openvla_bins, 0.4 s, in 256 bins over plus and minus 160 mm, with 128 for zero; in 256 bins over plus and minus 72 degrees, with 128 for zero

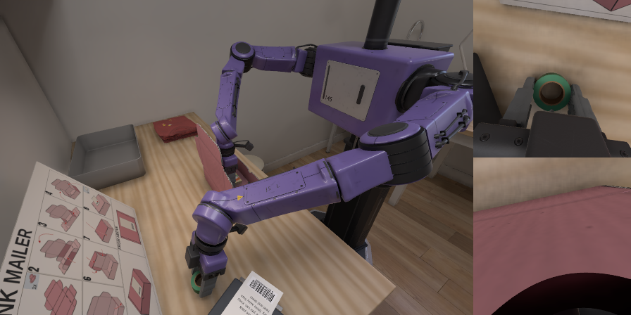R -36 83 818, 2 83 56, -45 -49 74, 63. L -84 294 518, -21 88 43, -46 -48 75, 49. Base. Camera 550, -5 -82 -57

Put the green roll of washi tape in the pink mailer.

128 128 128 128 128 128 211 128 128 128 128 128 128 105 128 128 128
